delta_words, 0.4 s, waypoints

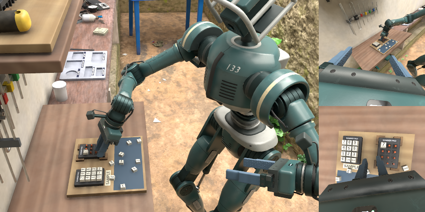R -198 826 832, -42 89 -18, -38 0 92, 26. L 201 543 498, -84 30 46, 55 44 71, 110. Base. Camera 900, 2 60 80, 100 -3 0

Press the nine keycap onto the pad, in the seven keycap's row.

R right 42 down 7 near 14 tipnear 2 ccw 12 tipleft 4 L right 0 B500500500
